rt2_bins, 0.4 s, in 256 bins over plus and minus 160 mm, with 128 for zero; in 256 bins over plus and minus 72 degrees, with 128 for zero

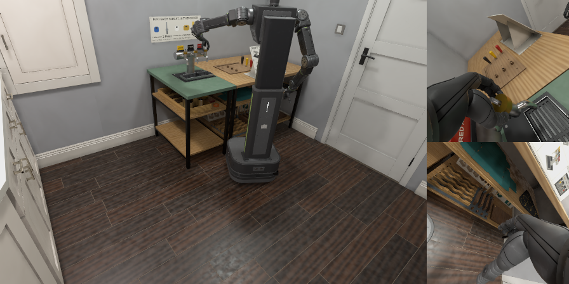R 164 -299 660, -7 -19 -98, 99 13 -10, 81, tips 13 -10 103, 18 89 104, 3 90 105, -11 90 102, -24 88 86. L 536 414 990, 0 -1 -100, -52 86 -1, 29, tips 12 -19 104, 21 -61 105, 5 -60 105, -9 -36 47, -18 -35 42. Base. Camera -1793 637 1515, 83 -12 -55, -12 -99 5

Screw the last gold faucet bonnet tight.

0 128 128 128 128 128 128 0 128 128 128 128 128 128 128 128 128 128 128 128 128 128 128 128 127 128 128 128 128 135 126 140 130 129 118 129 128 120 129 128 129 128 128 128 128 128 128 128
